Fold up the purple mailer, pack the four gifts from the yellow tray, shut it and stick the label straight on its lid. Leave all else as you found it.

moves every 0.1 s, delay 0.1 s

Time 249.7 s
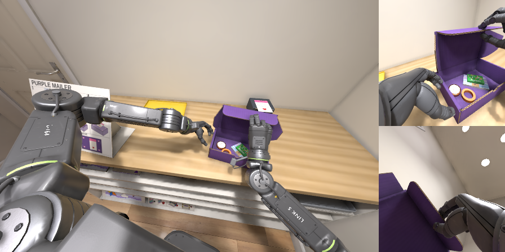C544 R562579336533505594478403513012t514527604i520553605m507551605r491536548l481535543e602613235 L523607338553581475457500410054t513492604i518421605m506430605r491466556l482468550e417555318

R505482470487490504500t499481501i500522498m499518500r500499505l500499503 L476458515509505496500i502507501
R523484477484478504500t499487500i500514499m498512500 L486453521519510492500
R540486483482469505500i500505501r500499503l501498503 L497452526527515489500
R549486487481464506500i500498501r500500502 L504451528532517487500i500501500
R551486490481462507500i500497501r500500502l501499502 L505451530533518486500
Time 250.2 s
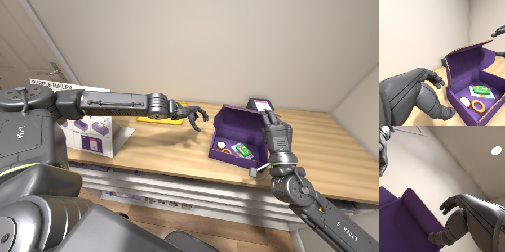C544 R568574328512525596477406527051t513508604i520573605m506571605r491533554l482533548e614604226 L517591346557580484449520416050t513492604i520429606m506430605r491466556l482468550e409549312

R549486495480461507500i500498500 L506452528534519485500
R546489507480461507500l500500501 L508456527534518485500
R542492520480462506500 L512461524535518484500
R538502531481464506500l500500501e499495547 L519472517535517485500
R531512536483467505500 L527484508534518485500e524507518
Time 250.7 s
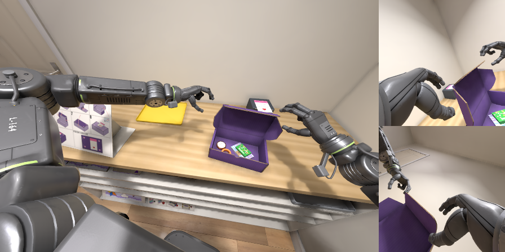C544 R584571330463547580469412537051t513508604i520571605m505571605r491534555l482532549e626584215 L521574357570571503440562449050t513492604i520429606m506430605r491467556l482468550e411540313

R519518528487476504500 L532500499532518486500
R509518516 L532514495529516487500
L524520494521511490500
R500506500499498500500 L514519494
L506513496505503497500
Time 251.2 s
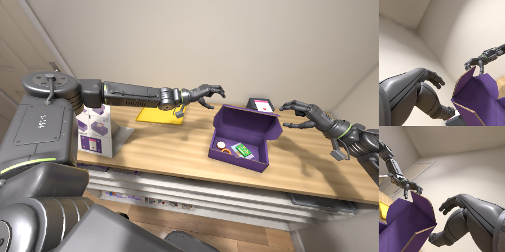C544 R589576337442554561463416539051t513508604i520571605m505571605r491534555l482532550e624585230 L532574358582556511445583489050t513492604i520429606m506430605r491467556l482468550e420544319

hold
L500504499
hold
hold
hold
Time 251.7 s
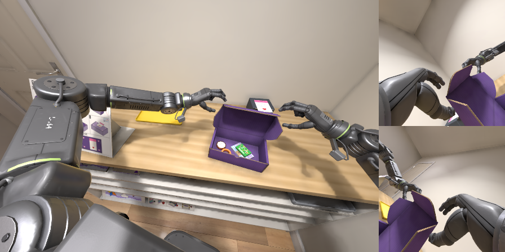C544 R589577338442554561462416539051t513508604i520571605m505571605r491534555l482532550e623586231 L533577357583555511446584492050t513492604i520429606m506430605r491467556l482468550e422548321

R496504501 L504503499
R492508504 L508507499
R487509506 L512508497
R485506506 L514507496
R484503505 L514504494
R485501502 L513502492
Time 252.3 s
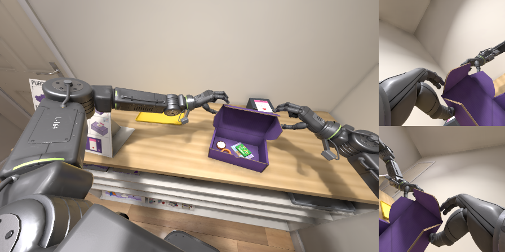C544 R586579340442554560462416539051t512507604i520571605m505571605r491534555l482532550e622587232 L536579357583555511446584492050t512492604i520429606m506430605r491467556l482468550e424549322

R486503494500498500500 L507503487501502500500
R487506485500496500500t500501501 L500506481500504500500
R488509478500493500500 L495509476500508500500
R489511474500490500500t501501501 L492511473500510500500e499494499
R489513472500487499500t502501500 L491513471500513500500t502500500e501493500
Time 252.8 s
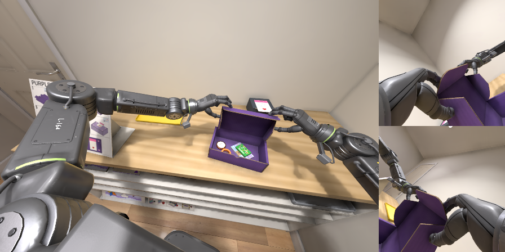C544 R581581336440555558460416538051t511508605i520571605m505571605r491534555l482532550e622588231 L538581351583555507445584495050t511492604i520429606m506430605r491467556l482468550e425551322

R490516471499485499500i500499500m500499500 L490515471500515501500
R490518471499484499500t502505500i500496500m500497500 L489518470500516502500t502499500
R490521471499483499500t501507500i500495500m500496500r500500498l501501498 L489521471500517502500t502499500e501505501
R491524473499483499500i500494500 L489524473500517502500e503509502
R492527476499483498500i500496500r500500497 L490527476500517502500e505512503
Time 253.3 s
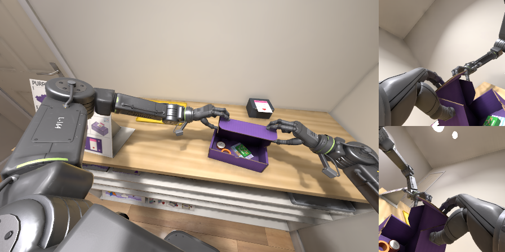C544 R577588325430556545453417530047t512511605i520570605m506571605r491534554l482533549e622590227 L534588340583556492445583506051t513493604i520429606m506429605r491467556l482468550e424550322

R493529480498484497500t500502500l500500498 L492529479500516503500e510511505
R494529483498485496500t500499500i499500500m499497500r500500498l500500498 L493528483500515504500t501498501e510512505
R495527486497489496500t500498500i500502500r500501498 L494526486501511505500m499501501e508512504
R496523489497492495500t500498500m499498500r500501499 L495522489501508505500m499502501e504508502
R497516492t501498500r500501500l500500501 L496514492t500499500m500501500e502506501
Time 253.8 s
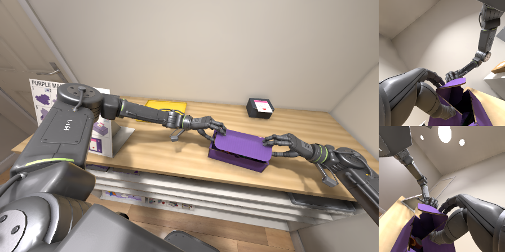C544 R575598317425559531445419522046t512511605i520569605m505570605r492534551l482533546e621592228 L531598332577559477443581517050t514492605i520429606m505429605r491467556l482468550e426554323

Rm501500500r500500501 L498508495501502503500t499495499i500503500m500503499r500500499
Rt501499500r500500502 Lt499493499m500504499r500500498l500499498
Rt501499500m500499500l500500501 Li500504499r500500497
Rl500500501 Lt500494499i500505499m500505499l501500498
Rr500500501l500500501 Lt500495500m500506500r500500498l501500498
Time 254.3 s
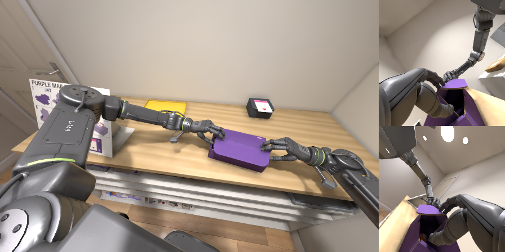C544 R574601316426561527442421521049t512508605i520569605m505571605r492534553l482533547e621592228 L530601331575562475441579519044t513487604i520432605m505431605r491466553l482467548e427555324

Lt500496500m500505500r500500498
Rl501500501 Lt500499500m500504500
Ri500501500m500501500r500500502l500500501 Li499501501m500503500r500499499l500499499
R498499500l500500501 Lt500501500m500502500
Rl500500501 Lt500501500r500499501l500500501
Rr500499501 Lt500501500i500500499
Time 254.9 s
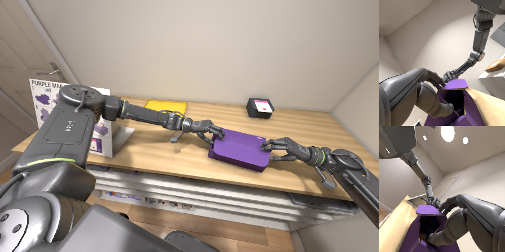C544 R574601316426562527442421521050t512507605i520570605m505570605r492534555l482533549e621592228 L530601331575562475441579519041t513486604i520434606m505432606r492466551l482466546e427555324

Lr500500502l500501502
Lt499501500
Rt500502500
Lm500501499r500500501l500500501
Re502495502
Rt500502499e508483502 Li500500501
Re512473503 Lt500501500
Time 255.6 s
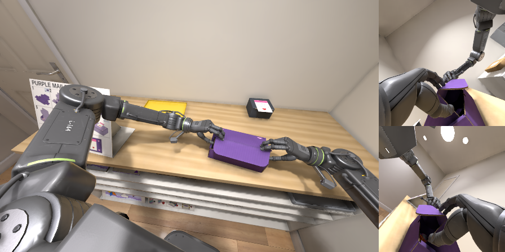C544 R574601316426561527442421521051t512507605i520570605m505571605r492533556l482533550e621592228 L530601331575562475441579519043t513488604i520433605m505432605r492466554l482467549e427555324

Re514466505
Rt501502500e513464506 Lr500500501
Re511465507
Re509466508
Re507467509
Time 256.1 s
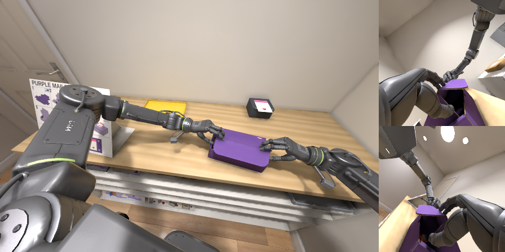C544 R574601316426561527442421521050t513508604i520570605m505571605r492533556l482533550e626580229 L530601331575562475441579519044t513488604i520433606m505432605r492466555l482467549e427555324

Rt500502501e505469511
Re504467512
Re502469514
R501492503501503501500 L501492502500498498500
R503480508502507503500 L503480507499493496500
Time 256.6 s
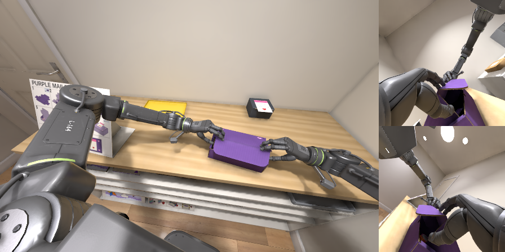C544 R574601316426561527443421521049t513508605i520570605m505571605r492533556l482533550e628568233 L530601331575562475441579519044t513489604i520433606m505432605r492466555l482467549e427555324

R505469514502511504500 L504468513499489494500
R508461517502514505500 L504461518499485494500
R514452514502513504500 L498458528500487499500
R521441508t499500500e504479486 L489458540501492507500e493486496
R510438503499510500500t499500499e504474483 L491468552503497518500e515453501
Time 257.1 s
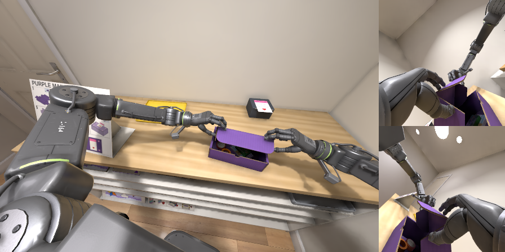C544 R577591321427557538449418527049t513509605i520570605m505571605r492533556l482533550e629563231 L532591337580558485443582511044t514489604i520433606m505433605r492466555l482467549e422554322

R486443503495515496500 L501482561505501529500t499503500i500497500m500497501r500500501l501500501e543446509
R457457506491524493500t500499500 L520499560507503538500e571449516
R435473509488531490500 L540514552508504543500e592467517
R422485510486536489500 L556527542508504545500e608488514
R416492510485539488500e483448544 L566535533508504545500i500499500e623509507
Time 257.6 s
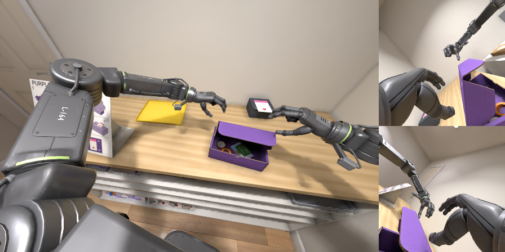C544 R571572325441564548453423544050t512508605i520570605m505571605r492533556l482533550e630552225 L534586358556582488419557516049t513491604i520430606m505430606r492466556l482467550e438538325

R418501510485539487500e471445566 L559544520507503538500e608526501
R424512509486537487500e457450583 L543553505506501528500e576536498
R442519506489529489500 L523551495504500517500e541533498
R462520503493518492500 L509539492e517525500
R480515501 L502523493
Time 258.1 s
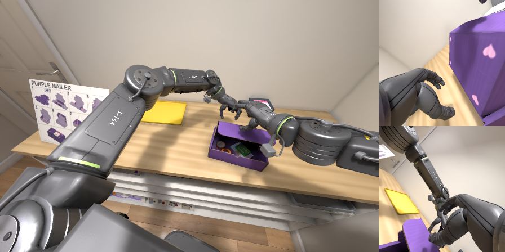C544 R542573330477581554472441576050t513508605i520570605m505571605r492533556l482533550e620534247 L551603366512599492404514522050t512492604i520429606m505430606r492466556l482467550e472545327

L501511495
hold
hold
hold
hold
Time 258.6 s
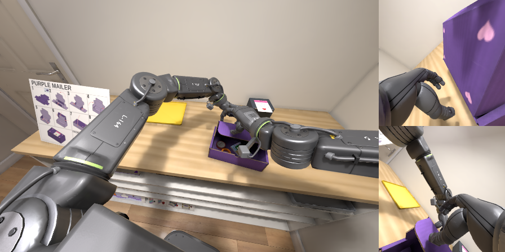C544 R538577330484583553476444579050t513508605i520570605m505571605r492533556l482533550e615533254 L552609365509599494403511522050t512492604i520429606m505430606r492466556l482467550e473549327

hold
hold
L499499498
L498499498
hold
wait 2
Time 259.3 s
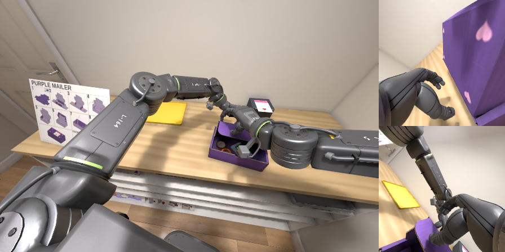C544 R538577330484583553476444579050t513508605i520570605m505571605r492533556l482533550e615533254 L552609364510599494403511522050t512492604i520429606m505430606r492466556l482467550e473548327

hold
R502500502i500499500m500499500 L497507495501499500500
R504500505500499500500t500505500i500497500m500497500r500500499 L495513491
R504503506t500501500i500499500m500499500 L493516488
R502506503 L494513488500499500500
R499513498501499500500 L495509490
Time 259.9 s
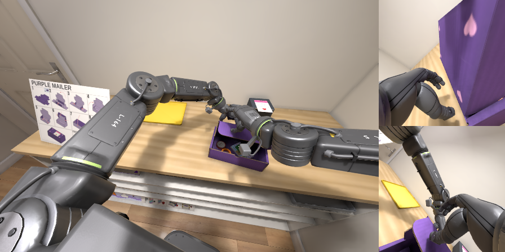C544 R539577332483583553475444579046t513510605i520569605m505569606r492533555l482533550e616533254 L551613362510599495403510522050t512492604i520429606m505430606r492466556l482467550e471548327

R497520492 L497505492
R496524489502500500500r500500501 L498502495
R496527488502500501500
R496527489e504524504
R497527491502500501500e503524504
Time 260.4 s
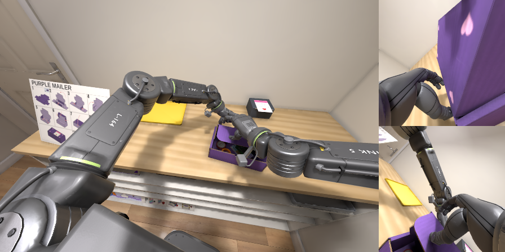C544 R538585329483582555475443578047t513510605i520569605m505569606r492533556l482533550e617540255 L550615360510599494403511521050t512492604i520429606m505430606r492466556l482467550e469548328

R497527492503500501500t500499500e502524504
R498526494504500501500
R500522498507500502500
R503516503511500503500
R504510507513500504500
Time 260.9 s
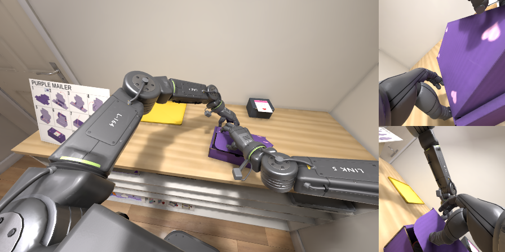C544 R538594327482579559476439575048t513509605i520569605m505569605r492533556l482533550e618550256 L550614360510599494403511521050t512492604i520429606m505430606r492466556l482467550e469548328

R505507509513500504500
R505505509511500504500t499500499
R505505509509500503500 Lt501500500
R504507508
R503509507504500501500
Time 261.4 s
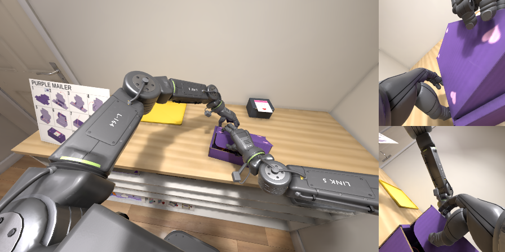C544 R540597331478569569479427566049t514508604i520569605m505570605r492533556l482533550e619560255 L550614360510599494403511521050t512492604i520429606m505430606r492466556l482467550e469548328

R501512504501500500500t498501500 Lt502500500
R500512501 Li500500499
R500510501499500499500t498502501
Rt498503501
R500504502r500501502 Lt503500501i502499500
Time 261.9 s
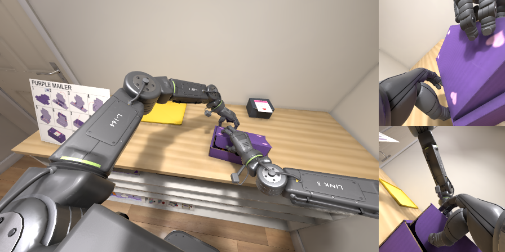C544 R540600331478568570479427565049t513507604i520569605m505570605r492533554l482533550e619564254 L550614361510599494403511521050t511492604i519430605m505430606r492466556l482467550e469548328

Lt504500501
Rt498504500r500501503
R500501502
R500501502499499500500t497504500r499500504 Lt505499500i503499501
R499504503492499498500e497485507
R499506504484498495500r499501505
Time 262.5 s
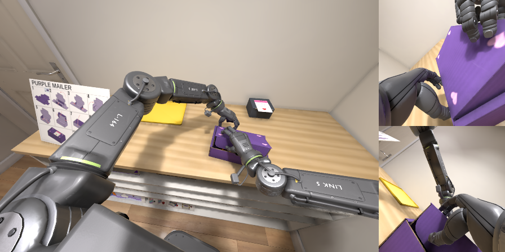C544 R540601331478569570479427565049t513508605i520569605m505570605r492534553l482533550e619564255 L550614361510599495403510521050t511493605i519429605m505430606r492466556l482467550e469548328

R498507506477499493500
R497507507473499492500 Lt505499500
R494503501470499491500t498504499r500500501
R492501494469500490500r500500499e471431522
R492503490471503490500 Li501500499
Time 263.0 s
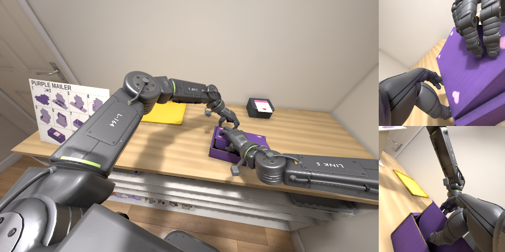C544 R539604332484586548473449582049t512508605i520571605m505570605r491535558l482533550e615551260 L550614360510599494403511521050t514492605i521429606m505430606r492466556l482467550e469548328

R493506490475506491500r500500498
R495510492480508493500 Li499500499
R497511493485509495500t499503500i500497500 Lt500499499
R498511495489507497500t501499500m501498499r500499499 Lt497500500
R498510496493506498500t502498500 Li499500501
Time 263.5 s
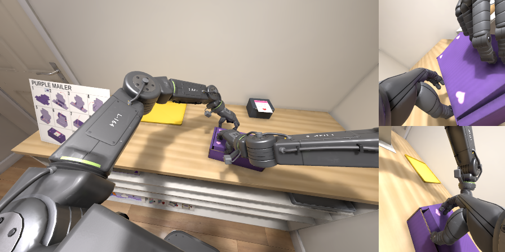C544 R538607328495598520476479595046t511512604i520571605m505571606r491534556l482533550e605533267 L550615360510599494403511521049t516491605i521429605m505430606r492466556l482467550e469548328

R499509498t502497500i500498500
R499508498m500498500
R500506499 Lt499500500
R500504499499500500500
hold
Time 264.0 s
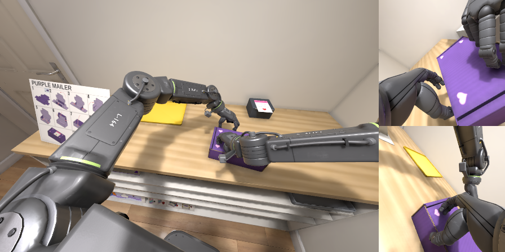C544 R537611327498599514480486597047t513510604i520569605m506570605r491534555l482533550e602533269 L550615360510599494403511521050t513492605i520429606m505430606r492466556l482467550e469548328

Ri500500501
Ri500501500m499498501
hold
R501499499500500500500 L499496499500500499500t500498500i500501500m500503500
R506485499501501500500e502488492 L499479499500497495500t500495500i500504500m500506500
R515471500504502500500e509480482 L497461497500494489500
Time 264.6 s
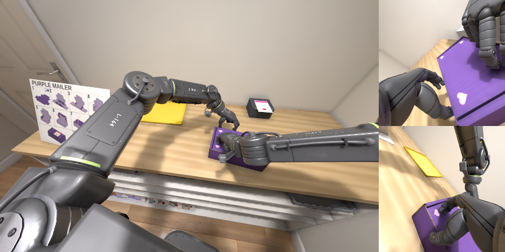C544 R537611327498599514480486597047t513510604i520569605m505569605r491534555l482533550e602533270 L550614360510599494403511521048t513491605i520430606m505431606r492466556l482467550e469548328

R534465501509504500500e524484468 L493454489499490481500t500495500i500504500m500506500
R553469501513506500500m500501500e538497457 L489458479499487473500t500496500i500505500m500506500
R568477504517508500500e546512450 L487471472499484468500t500496500i500505500m500506500
R575483511519509501500e545522449 L487484470499483466500t500496500i500506500m500506500
R574489523519509501500 L489492475499486473500t500496500i500506500m500506500
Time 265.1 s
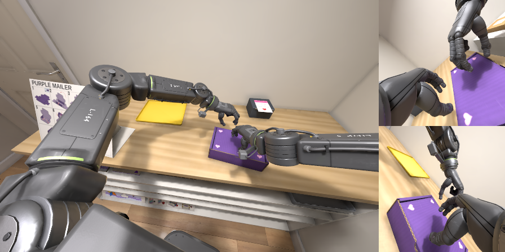C544 R554600329498596528487472595047t513509604i520569605m505569606r491534555l482533550e612530258 L549600355538592498408539507033t513484605i520437606m505441606r492466556l482467550e451544328

R569494535519509500500 L491497483499490481500t500495500i500507500m500506500
R562498547518508500500 L494498491500494489500t500495500i500507500m500506500
R557501554517508500500e506535504 Lt500495500i500507500m500506500
R554503559517508500500e500534513 Lt500495500i500507500m500506500
R553504561517508500500e496536518 Lt500495500i500507500m500506500
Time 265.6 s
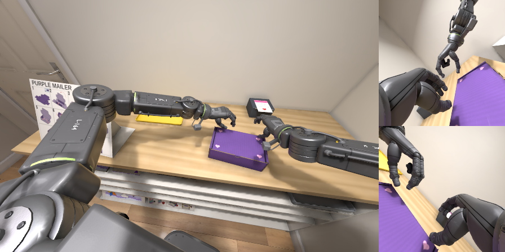C544 R578598346501587549497451587047t513509604i520569605m505569606r491534555l482533550e622542248 L547599350557582503418557497017t513478605i520447606m505450606r492466556l482467550e435556326

R552503562518508500500e492540523 Lt500495499i500507499m500506499
R551503562518508500500e489544526 Lt500494499i500507499m500506499
R550503562518508500500e483548529 Lt500495500i500506500e501502501
R548503560517507500500e478550530
R537503547513506501500 Lt500497500
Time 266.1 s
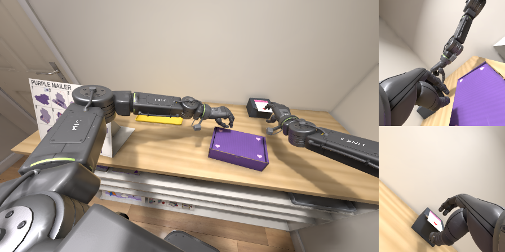C544 R599598370507574567505433574047t513509604i520569605m505569606r491533555l482533550e619555255 L547598349557582503418558496000t513470604i520457606m505458605r492466556l482467550e435556326

R525503531509505501500 Lt500495500
R513502515
Lt500495500
Lt500496498i499502499m500502499
Lt501490496i498505498m500505498r500500498l500500499
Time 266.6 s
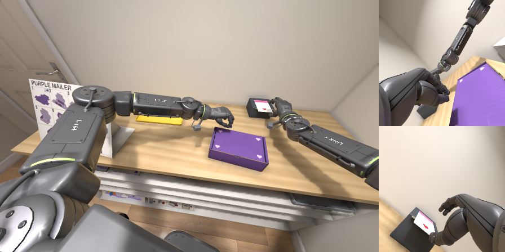C544 R607599381510567573509426567047t513509604i520569605m505569606r491533555l482533550e614566262 L547599349557582503418558496000t513466605i520458606m505458605r492466556l482467550e435557326

Lt500496498i499503499m500502499l500500498
Lr500500497
Ll500500498
R499499499t500498501i499503501m500496498 Lr500500498
Rt500492501i497510501m499482490 Lr500499498l500499499
Rt500486500i496514500m499472475 Ll500499499
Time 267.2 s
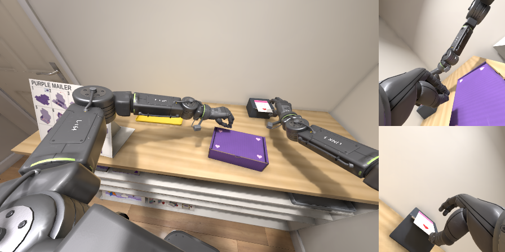C544 R607599381510567573509426566048t513508604i520572606m505567604r491533555l482533550e613567262 L547599349557582503418558496000t513465604i520458605m505459605r492466552l482467547e435557326

Rt500485499i495512499m501474463
Rt500487498i495510497m501486468
Ri498506498m500495486
Ri498503499m500499494
Rt500499500
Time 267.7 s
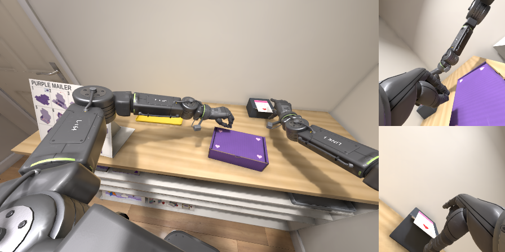C544 R607599381510567574509426566059t513490603i514587605m505537565r491533555l482533550e613567262 L547599349557582503418558496000t513465604i520458605m505459605r492465551l482466546e435557326

hold
hold
R500503501t500507501i500497501
R500507504499500500500t500512501i500492501
R500511506t500511501i500489502
R500512507498500500500t500512500i500488500
